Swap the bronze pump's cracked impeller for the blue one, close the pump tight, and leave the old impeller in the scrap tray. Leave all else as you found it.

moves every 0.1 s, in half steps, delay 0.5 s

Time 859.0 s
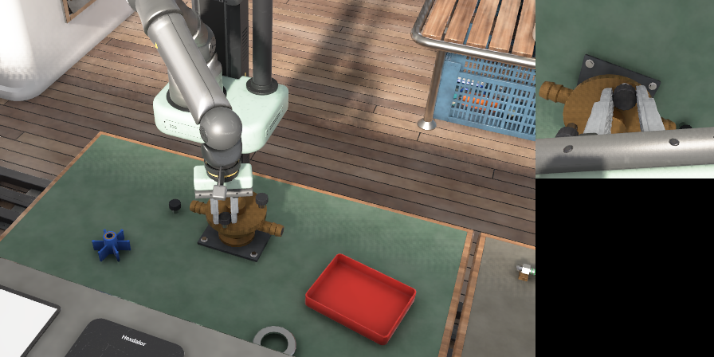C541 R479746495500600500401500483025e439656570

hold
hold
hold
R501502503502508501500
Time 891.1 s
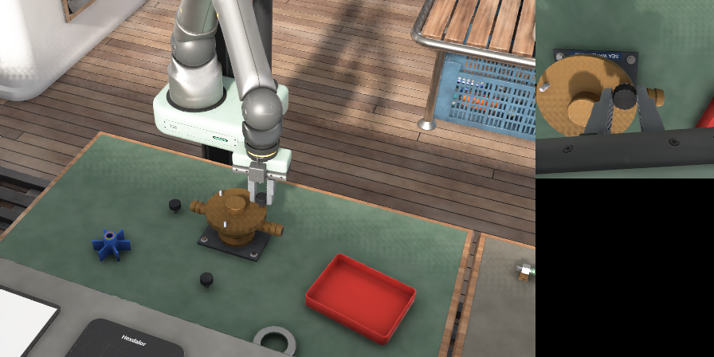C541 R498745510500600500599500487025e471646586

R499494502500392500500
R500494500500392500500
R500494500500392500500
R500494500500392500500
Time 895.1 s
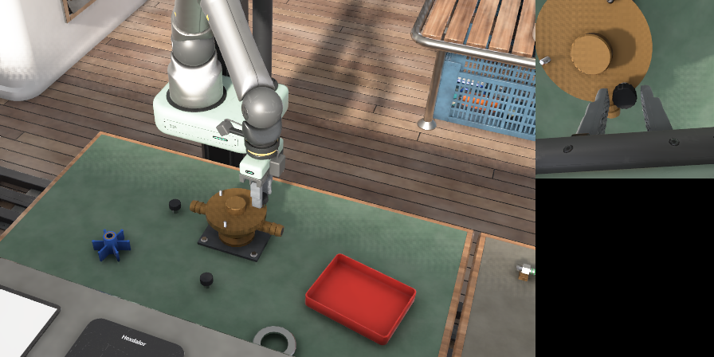C541 R498745510500600500550500586035e464645584

R500502500500608500500
R502500501500608500500
R500500500500608500500
R500500500500608500500
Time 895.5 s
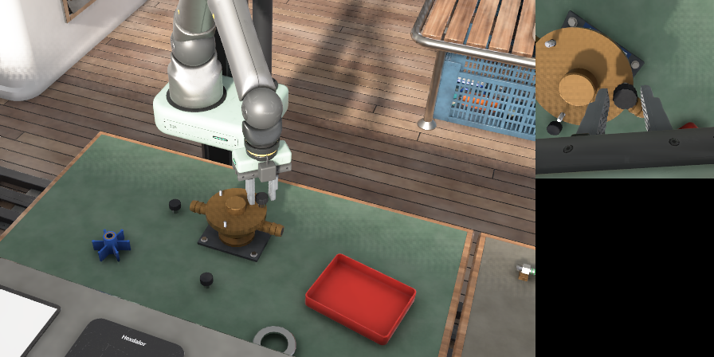C541 R498745510500600500598500521035e469645585

R500500500500608500500
R500500500500608500500
R500502500500608500500
R500500500500608500500
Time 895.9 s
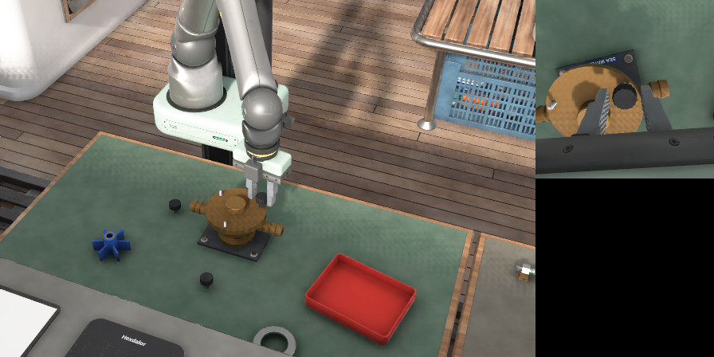C541 R498745510500600500581500442035e475646588

R500500500500608500500
R500502500500608500500
R500502500502606501500
R500500500502602501500
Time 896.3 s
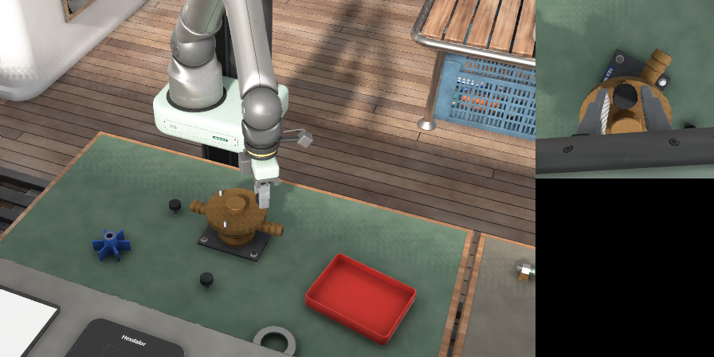C541 R498745510500600500512500401035e480646589

R500500500499592502500e538512511
R500500500499556502500
hold
hold
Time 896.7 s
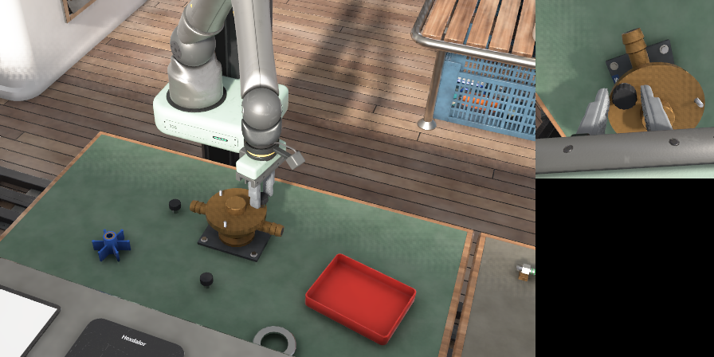C541 R498745510501600500434500424035e485648591

R500500500500498500465
R500500500
R500500500500500500500
hold
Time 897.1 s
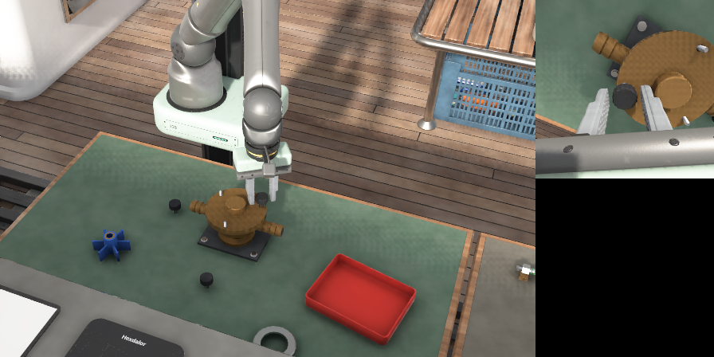C541 R498745510500600500402500478035e492650593

hold
hold
R500500500500460500500
R500498500500418500500
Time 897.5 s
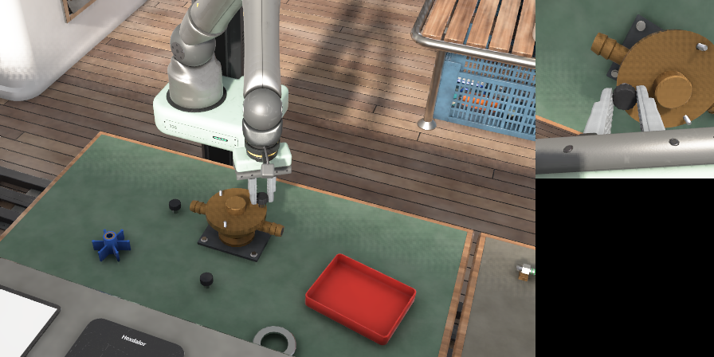C541 R498745510500600500402500479025e492650592

R500498500500400500500
R500498500500394500500
R500498500500392500500
R500498500501392498500
R500498500501392498500
R500498500500392500500
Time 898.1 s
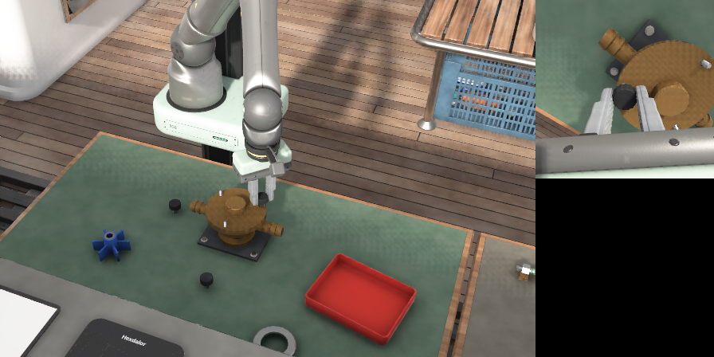C541 R498745510500600500413500450025e489649592

R500498500500392500500e482496496
R500496500501392498500
R500496500500392500500
R500496500500392500500
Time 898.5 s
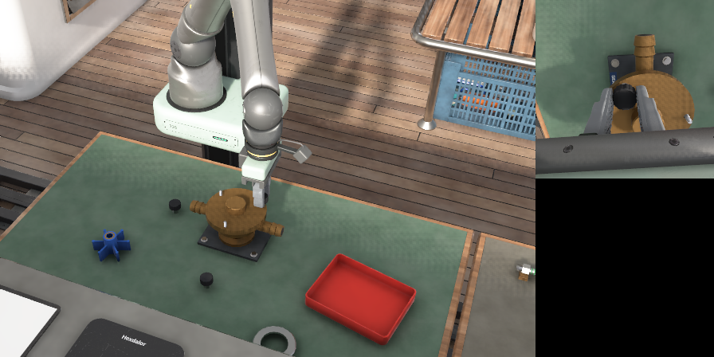C541 R498745510500600500478500403025e483647590

R500496500500392500500
R500496500500392500500
R500496500500392500500
R500496500500392500500
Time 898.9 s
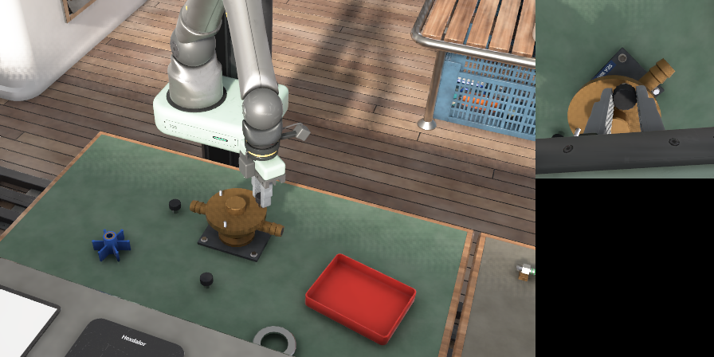C541 R498745510500600500557500418025e478646589

R500496500500392500500
R500496500500392500500
R500494500500392500500
R500494500500392500500
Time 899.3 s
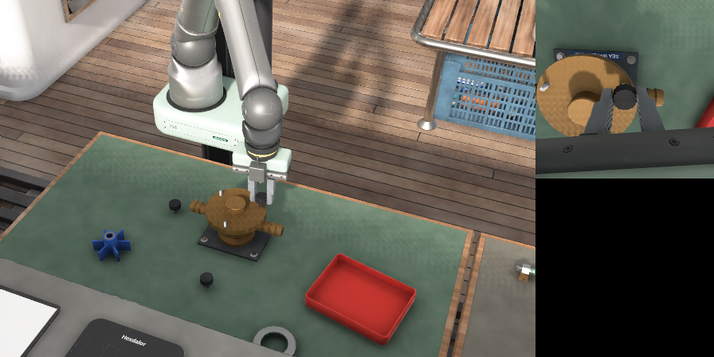C541 R498745510500600500599500487025e472646587

R500494500500392500500
R500494500500392500500
R500494500500394500500e484500495
R500494500500392500500
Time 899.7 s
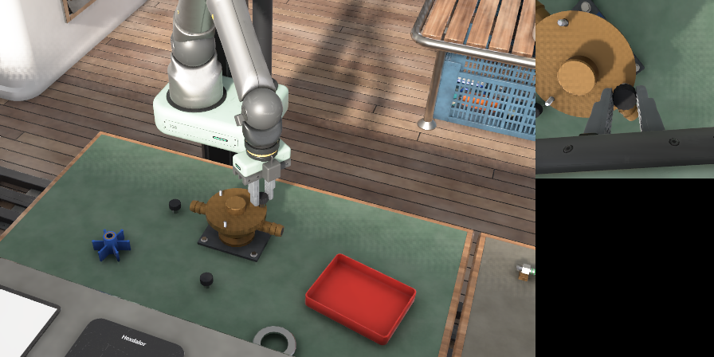C541 R498745510500600500576500565025e467646585

R500494500500392500500
R500492500500392500500
R500492500500392500500
R500492500500392500500
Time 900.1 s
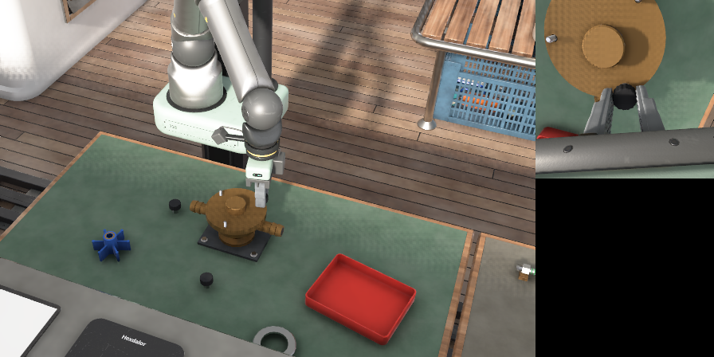C541 R498745510500600500504500600025e462646583

R500492500500392500500
R500492500500392500500
R499500502500398500500
R499502502501410498500
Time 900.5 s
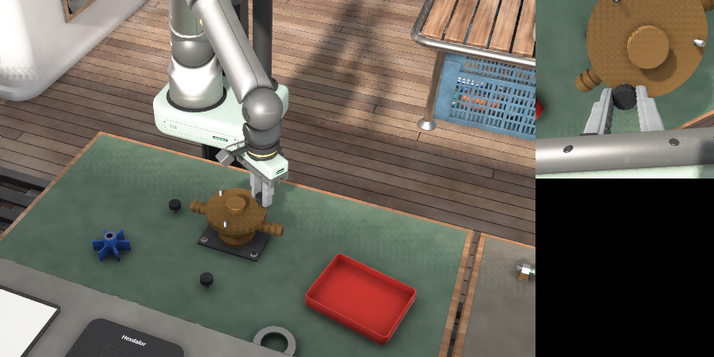C541 R498745510500600500429500570025e457647581

R499502502501446498500
R500502500500482500500
hold
hold
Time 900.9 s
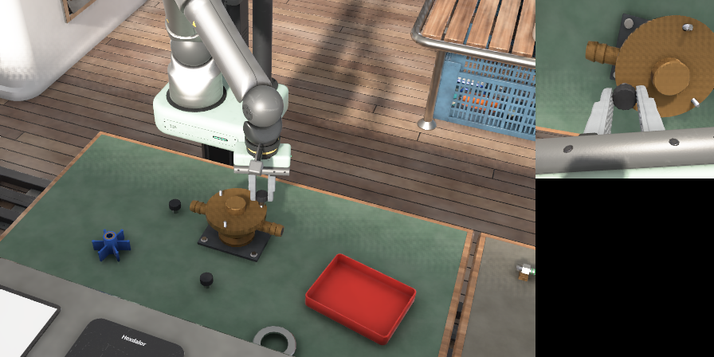C541 R498744510500600500400500494025e452648578

R501476498500508500500
R506458490500518500500
R521478459500526500500
R536512426502532501500
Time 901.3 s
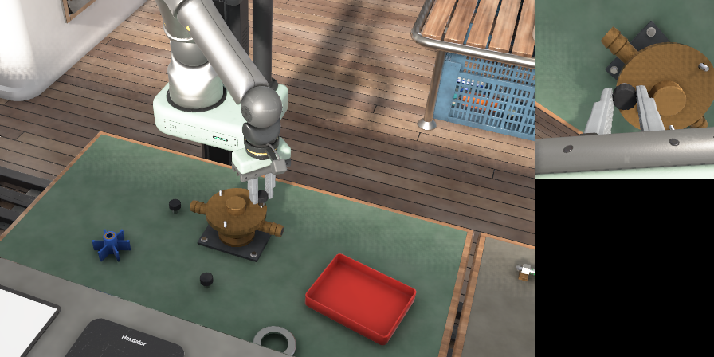C541 R498744510500600500412500453025e448650577

R543538414502534501500
R542548416498534499500
R536566426498534499500
R530578439497534501500
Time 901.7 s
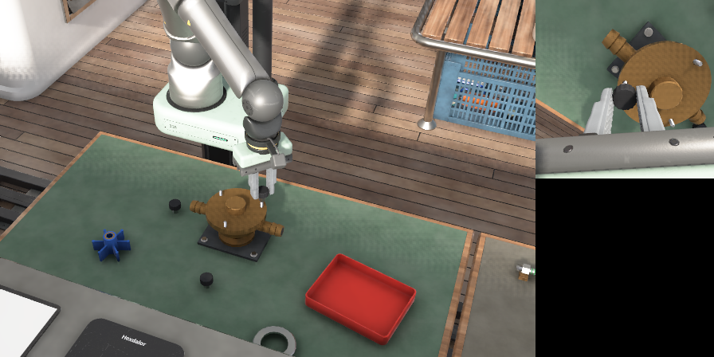C541 R498739509500600500409500459025e449649578

R521582459497534501500
R510574480498532499500
R502556492500526500500
R501536498500518500500
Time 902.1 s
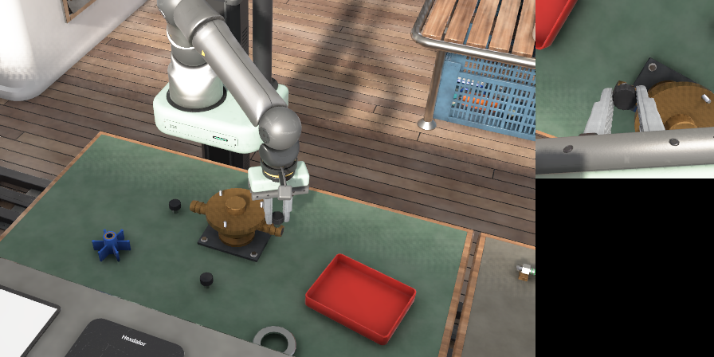C541 R507745492500600501401500483025e458663563

R500516500
hold
hold
R500502500500500500513
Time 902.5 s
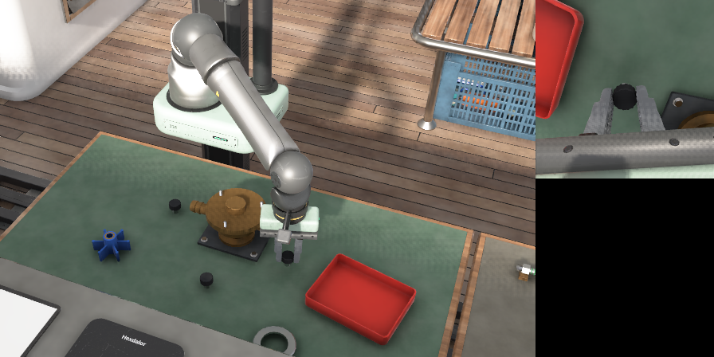C541 R512762482500600500400500509025e465676555

hold
hold
hold
R498486499497500501500
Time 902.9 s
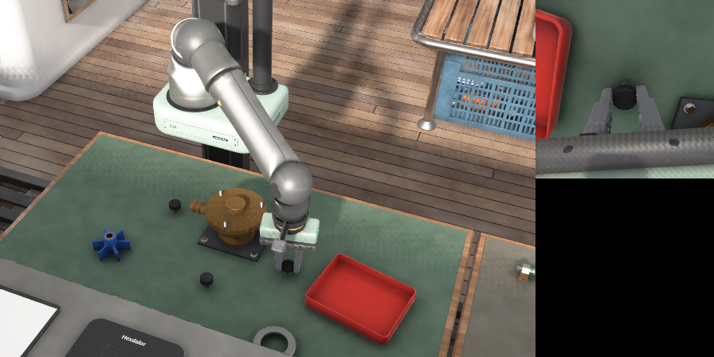C541 R512767482500600500401500517025e466678554

R498464499495502501500
R495438501486504503520
R488416504475508506500
R474408519468510506500
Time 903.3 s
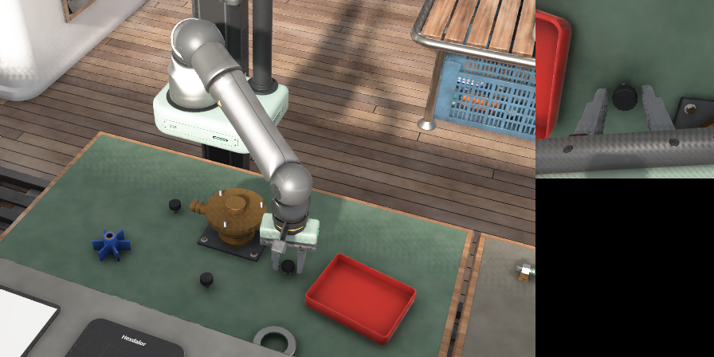C541 R512767482500600500401500517038e466678554

R457418537465510507500
R441438551466510510500
R432462562468510511500
R426480567468510511500
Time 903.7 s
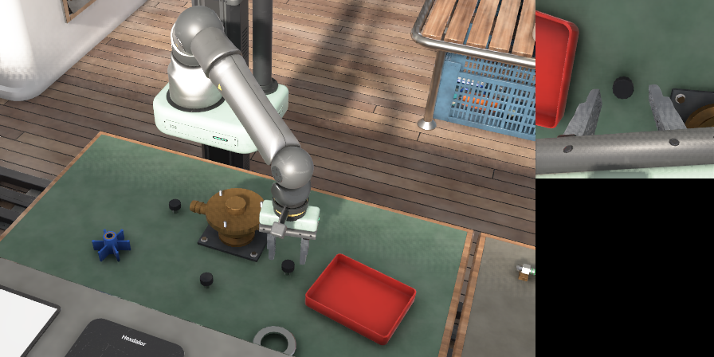C541 R511757482498600492402500519058e465672557

R424488571468510511500
R438506560470510510500
R457532540475510510500
R477544519483508508500
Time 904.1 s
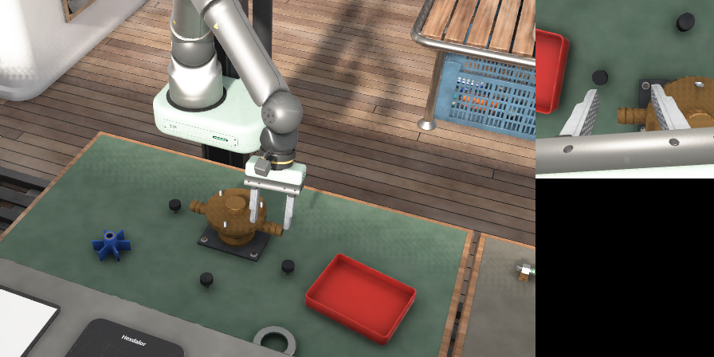C541 R500741491491594467404500527058e462650577

R491536506
R497524501
R500512500500500500500
hold
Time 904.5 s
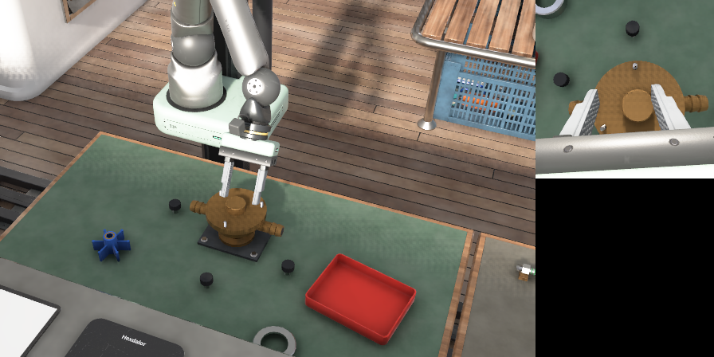C541 R485741504481582446406500534058e462638598

R500500500
hold
R500500500500500500460
R500500500500500500460
